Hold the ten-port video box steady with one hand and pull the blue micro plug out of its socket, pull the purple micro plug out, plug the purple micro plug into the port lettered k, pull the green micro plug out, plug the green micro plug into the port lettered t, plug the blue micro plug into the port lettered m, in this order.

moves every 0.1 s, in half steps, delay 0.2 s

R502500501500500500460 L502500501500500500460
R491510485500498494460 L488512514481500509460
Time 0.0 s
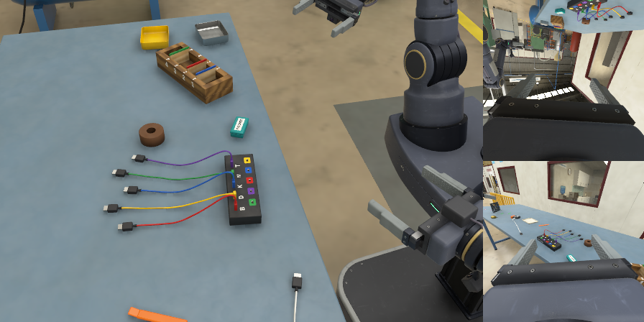C543 R540643532431507428428483567110e601576533 L557640388445507583417505444110e637581370

R477526460502494486460 L463528537454500522460
R461542436502490479460 L441546560427506535500
R450554421503488473460 L424560574407512542500
R445560412504490469460 L416566582397522544460
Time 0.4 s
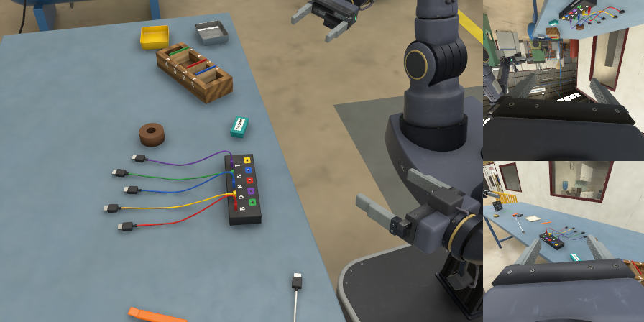C543 R535649524436514425424490564079e601576534 L550646395444524579418476449099e636580372

R444562410504492469460 L414568583396530541460
R446562411503492471460 L414566581399538534460
R448558416503494473464 L418560577407544526465
R446558415502496475500 L418556578411550522500
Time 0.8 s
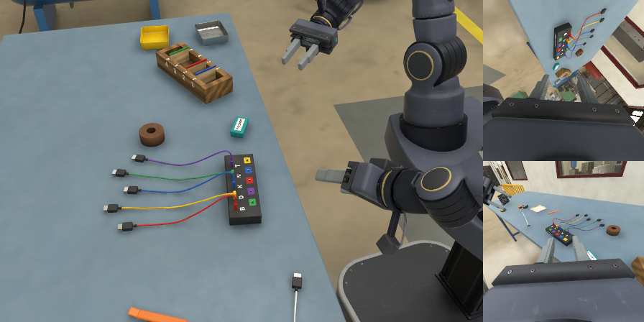C543 R523662504446529421418506558021e595579540 L531661413447561559427432504041e626580375

R448558418503498477500 L418556577417552513500
R448560416501498477500 L417556580419556508500
R448558416501498477500 L420556579424558501500
R450556417502500479500 L423552576428558496500
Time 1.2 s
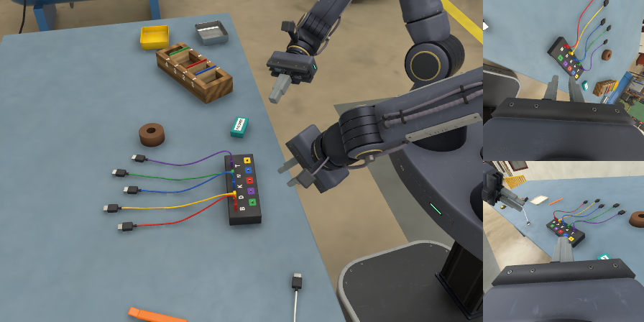C543 R511675486455539419419521555000e580588547 L513673430458585532450449570021e602582395

R452552422501502483500e418556500 L430548570437554491500
R462544435499502487500e431552500 L441538558451546488500
R472530452499502491500 L459528541467534491500
R484518470500502494500 L477516525481520494500
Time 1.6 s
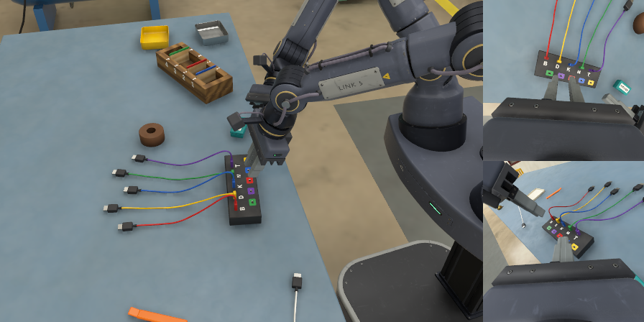C543 R501687469461544419422531555000e562599547 L497684445472596504484491598021e583596420

hold
L500500500
hold
R501498498
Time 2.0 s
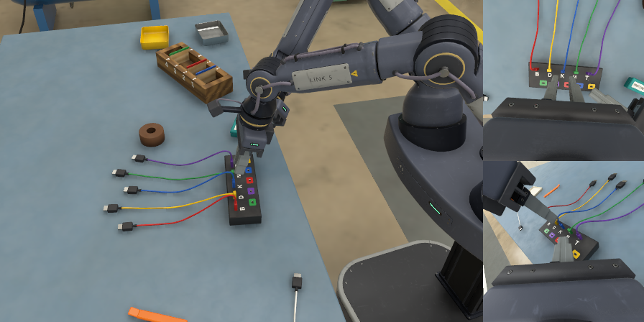C543 R499689465462545420424534555000e558602546 L494686448475597498493500600021e578602425

hold
hold
R503496497
L503496497
hold
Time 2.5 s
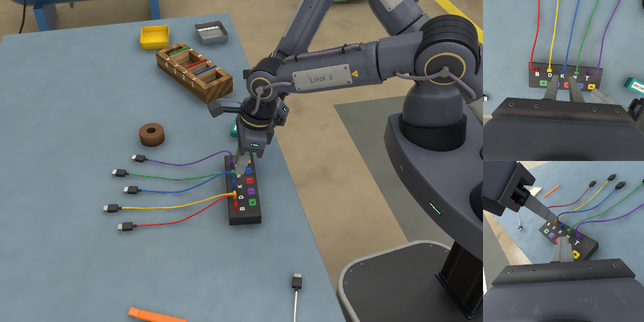C543 R498689465462545420424534556000e558602546 L494686448474597498493500600021e578602425

hold
hold
R502520496 L500508500
R502538494 L498520499
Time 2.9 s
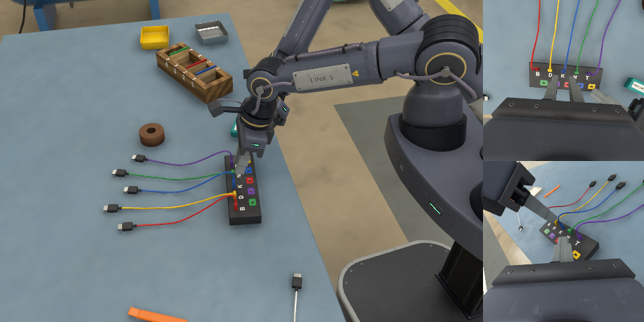C543 R498689465462545420424534555000e558602546 L494686448474597498492500600021e579601425

R502538496 L494534498
R503528499 L493540497
R503522499 L493540497
R503520499 L492532499
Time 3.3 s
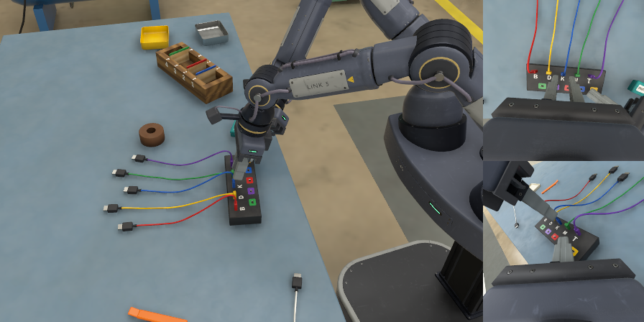C543 R498697465462545420424534555000e554608548 L492693448475597498492500600021e576605426

R502522501 L496520500
R502530501 L498512499
R502532501
L499502497
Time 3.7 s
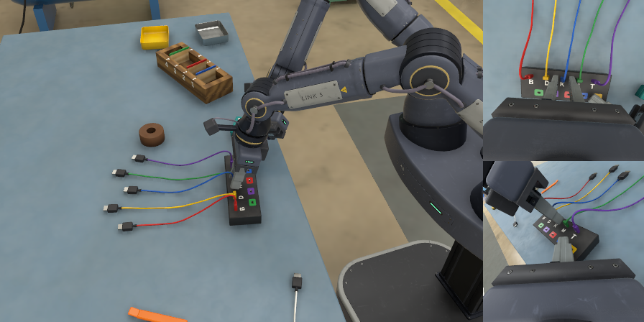C543 R498698465461543418423533554000e552611549 L491698448474597498493500600021e573609427

hold
L499500497500500500479
hold
hold
L501498498
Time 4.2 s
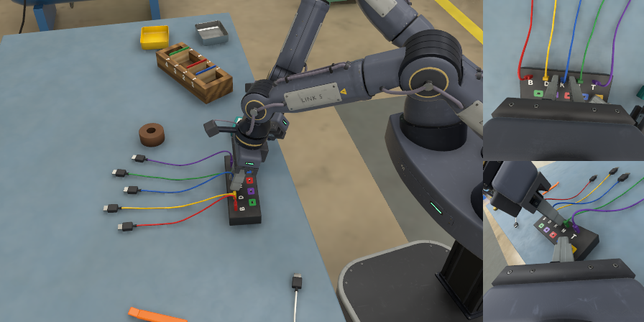C543 R498698465460541418423533554000e552612549 L491699448474597498492500600021e573609427

hold
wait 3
L500492500
L500484500
L500476500
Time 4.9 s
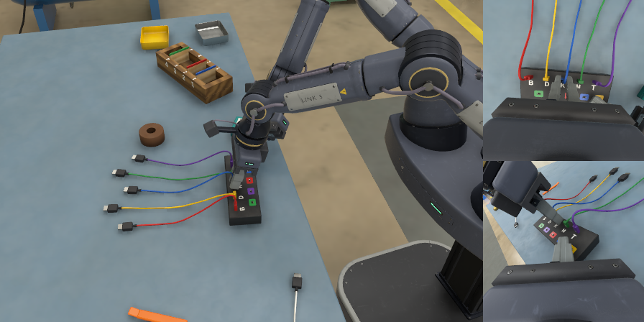C543 R499698465461541418423533554000e552612549 L491699448474597498492500600010e573609427

L501470498
L501484498
hold
hold
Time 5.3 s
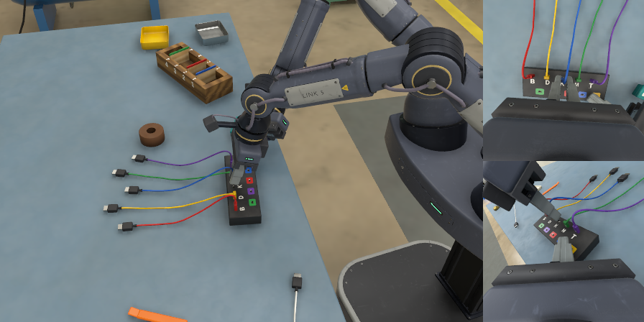C543 R499698465461541418422533554000e552612549 L491695448474597498492500600010e574607426

hold
hold
hold
L499500497
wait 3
L505502487500506500500
L514502476499512497500
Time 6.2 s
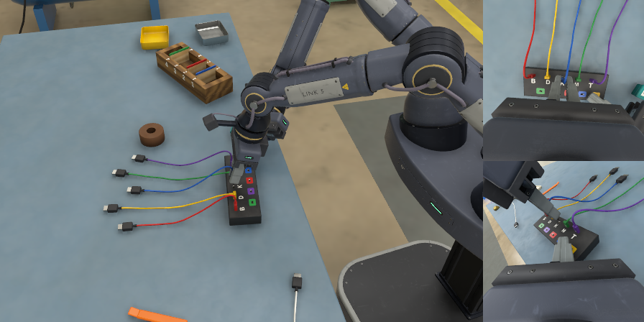C543 R498698465461541418422533554000e552612549 L491694448474597498492500600010e574607426

L525500461500520494500
L531502452501526492500
L527506457502522494500
L517510475502514496500
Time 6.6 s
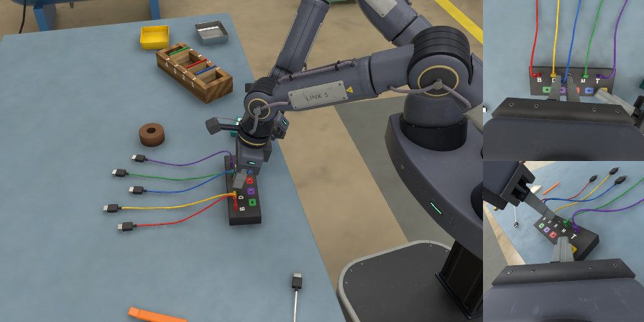C543 R498698465461541418422533554000e552612549 L494695444476597500501500600010e575605422

L508510486
L500508494501502498511
hold
L500502500500500500500
